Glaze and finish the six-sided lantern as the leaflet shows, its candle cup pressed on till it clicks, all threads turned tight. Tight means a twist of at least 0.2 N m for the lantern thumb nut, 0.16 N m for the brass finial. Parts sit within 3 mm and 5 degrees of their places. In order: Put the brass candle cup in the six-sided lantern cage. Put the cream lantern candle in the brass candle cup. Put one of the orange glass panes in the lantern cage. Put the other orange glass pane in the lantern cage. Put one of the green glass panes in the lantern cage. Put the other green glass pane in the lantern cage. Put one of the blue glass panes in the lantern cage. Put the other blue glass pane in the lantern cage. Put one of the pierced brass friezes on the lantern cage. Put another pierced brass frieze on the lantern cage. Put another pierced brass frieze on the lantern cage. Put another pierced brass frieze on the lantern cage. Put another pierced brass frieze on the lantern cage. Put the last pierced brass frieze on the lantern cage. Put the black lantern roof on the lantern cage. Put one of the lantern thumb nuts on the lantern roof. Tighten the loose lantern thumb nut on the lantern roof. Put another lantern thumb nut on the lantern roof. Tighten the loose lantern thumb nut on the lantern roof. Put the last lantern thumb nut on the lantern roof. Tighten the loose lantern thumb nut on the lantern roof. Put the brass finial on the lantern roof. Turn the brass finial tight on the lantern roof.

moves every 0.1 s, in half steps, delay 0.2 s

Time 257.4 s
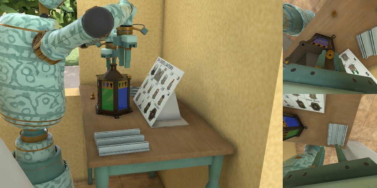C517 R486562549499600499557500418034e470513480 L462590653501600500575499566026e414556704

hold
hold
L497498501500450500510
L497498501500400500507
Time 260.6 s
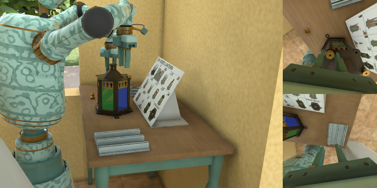C517 R486562549499600499557500418034e470514480 L462590654502600500588499452033e411510700

L500500500500620500500
L500500500500622500500
L501500498501622498500
L501500498501622498500
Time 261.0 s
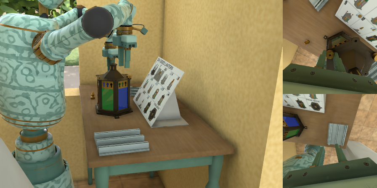C517 R486562549499600499557500418034e470514480 L462590654501600500547499412024e412515702

L501500498500622500500
L502500496500622500500
L502500496501622498500
L502500496499622497500
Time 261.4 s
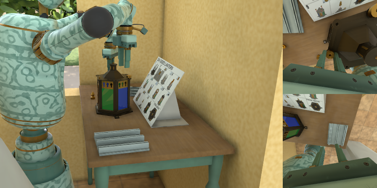C517 R486562549499600499557500418034e470514480 L462590654501600500461500408024e412524705

L500500496499622497500
L501500494499624497500
L501500494501622498500
L499500493501622498500
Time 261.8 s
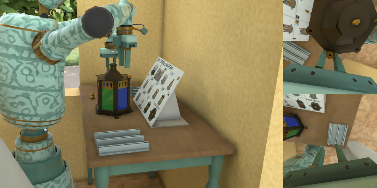C517 R486562549499600499557500418034e470514480 L462590654501600500404501473024e412531707

L498500495499622497500
L498500495498624499500
L498500495498622499500e503546497
L498500495500622500500
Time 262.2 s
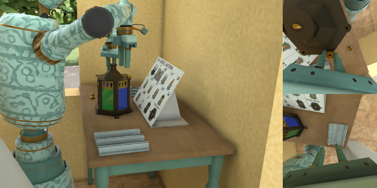C517 R486562549499600499557500418034e470514480 L462590654501600500419501558024e412539707

L497500497501622498500
L497500497501622498500
L496500498500622500500
L496498498500622500500
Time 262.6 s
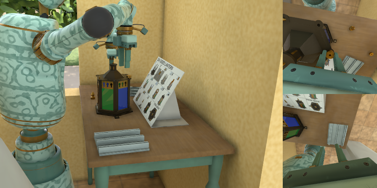C517 R486562549499600499557500418034e470514480 L463590654501600500494500600024e413547706

L496498498501622498500e503546488
L498498499501614498500
L497498501501572498500
L497498501501526498500
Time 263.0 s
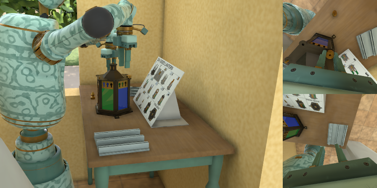C517 R486562549499600499557500418034e470514480 L462590653501600500575499567024e414556705

hold
hold
L497498501500450500510
L497498501500400500509
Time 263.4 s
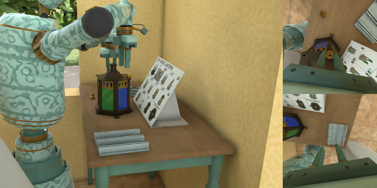C517 R486562549499600499557500418034e470513480 L462590653501600499592499539024e414559704

L499498502500376500500
L500498500500376500500e496464509
L500498500498378499500
L498500499498378499500
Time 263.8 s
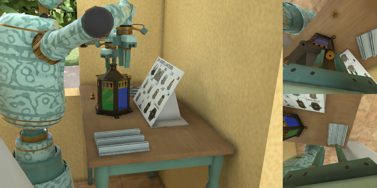C517 R486562549499600499557500418034e470513480 L462590654501600500556500583033e413553705

L498500499499380502500
L498498499499380502500
L500498500499380502500
L498498499498380499500
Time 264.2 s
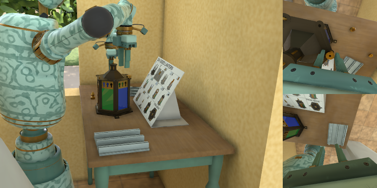C517 R486562549499600499557500418034e470513480 L462590654501600500470501595033e413545707

L498498499500378500500
L498498499499378502500
L500498500499378502500
L500498500500378500500
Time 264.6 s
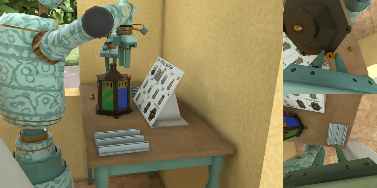C517 R486562549499600499557500418034e470513480 L462590653502600500407502536033e412537707

L498498499500378500500
L498500499497380501500
L498500499497380501500
L498498499499378502500
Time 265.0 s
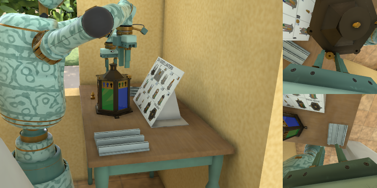C517 R486562549499600499557500418034e470513480 L462590653502600500414501449033e412528706

L498498499499376502500
L500498500499376502500
L500498500500380500500e500472489
L498498499500380500500
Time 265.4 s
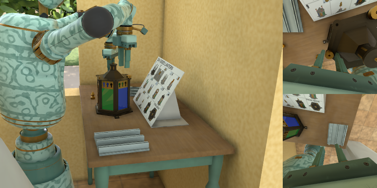C517 R486562549499600499557500418034e470513480 L462590653501600499485500401033e412521704

L498500499499378502500
L500498500499386502500
L498498499500426500500
hold
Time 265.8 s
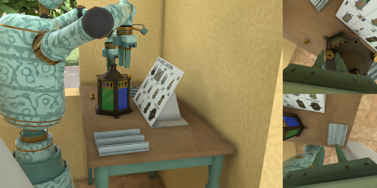C517 R486562549499600499557500418034e470514480 L462590653501600499567499426033e412514701

L499500502500496500500
hold
L498498499500508500467
L499498497500550500500
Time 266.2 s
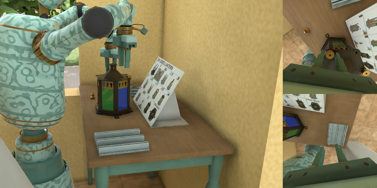C517 R486562549499600499557500418034e470514480 L462590653501600499588499452033e412511700

L498498499501596498500
L498498499501620498500
L501498498500624500500
L501498498500624500500
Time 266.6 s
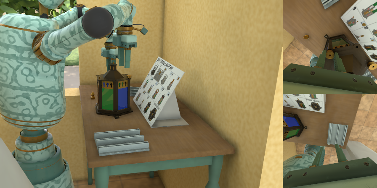C517 R486562549499600499557500418034e470514480 L462590654501600500566499425025e412514702

L501498498499622497500
L501498498499622497500
L502498496499622497500
L502498496501622498500
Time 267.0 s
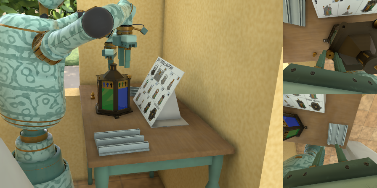C517 R486562549499600499557500418034e470514480 L462590654501600500482500402025e412522705

L500498496501622498500
L499498497500620500500
L499498497501622498500
L499498497501622498500
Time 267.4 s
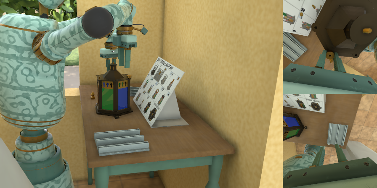C517 R486562549499600499557500418034e470514480 L462590654501600499412501452024e412530707

L499498497501620498500
L499498497501622498500
L499498497501622498500
L499498497501624498500
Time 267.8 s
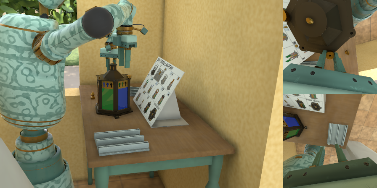C517 R486562549499600499557500418034e470514480 L462590654501600500408501539024e412538707

L499498497499624497500
L499498497499622497500
L499498497501622498500
L499498497501622498500
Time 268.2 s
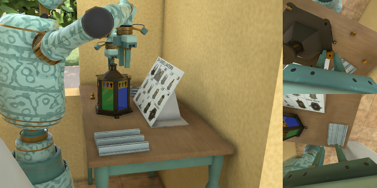C517 R486562549499600499557500418034e470514480 L462590654501600500472500596024e413545707

L499498497501622498500e502546490
L499498497501624498500
L499498497501614498500
L501498498499572497500
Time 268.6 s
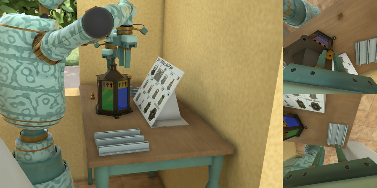C517 R486562549499600499557500418034e470514480 L462590654501600500558500582024e413553705

hold
hold
L499498497500500500500
hold
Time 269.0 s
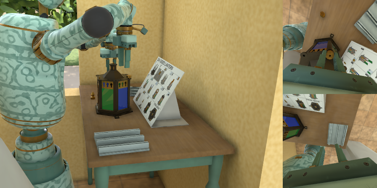C517 R486562549499600499557500418034e470513480 L462590654501600499592499540024e414558704

hold
L499498497500450500510
L499498497500400500509
L500498500500378500500e495464511
L499498502498378499500
L497498501498378499500
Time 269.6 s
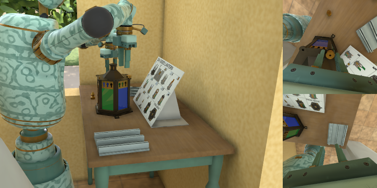C517 R486562549499600499557500418034e470513480 L462590653501600500573499568033e414554705

L498498499497378501500
L498498499499378502500
L500500500499376502500
L500500500500378500500
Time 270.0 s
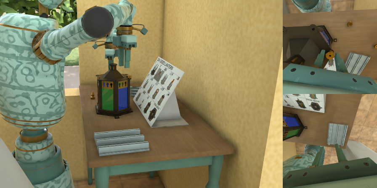C517 R486562549499600499557500418034e470513480 L462590653501600499493501600033e413547707

L498498499500378500500
L498498499500378500500e497470501
L498498499497378501500
L498498499497378501500
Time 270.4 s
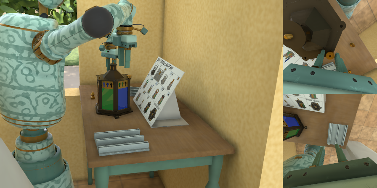C517 R486562549499600499557500418034e470513480 L462590653501600500417501556033e412538707

L500498500499378502500
L498498499499380502500
L498498499499378502500
L498500499500378500500
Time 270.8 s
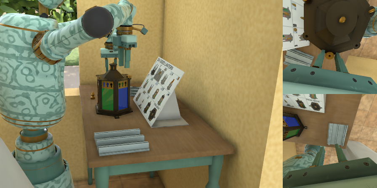C517 R486562549499600499557500418034e470513480 L462590653501600499405501470033e412531707

L500500500500380500500
L498498499499380502500
L498498499499378502500
L498498499499378502500
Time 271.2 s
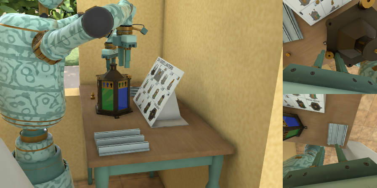C517 R486562549499600499557500418034e470513480 L462590653502600500464500407033e412523705

L500498500500378500500
L499498502500380500500
L498500499500388500500
L498498499498428499500
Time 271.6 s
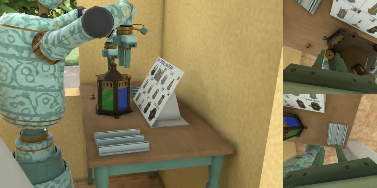C517 R486562549499600499557500418034e470513480 L462590653501600500550499414033e412515702

hold
L500498500500496500500
L500500500
hold
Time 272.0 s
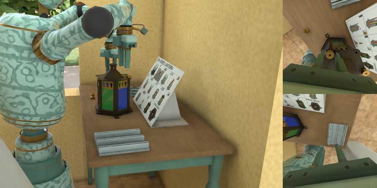C517 R486562549499600499557500418034e470513480 L462590653502600499588498452033e411510700

L498500499500508500467
L498498499500546500500
L500498500500588500500
L500498500501610498500
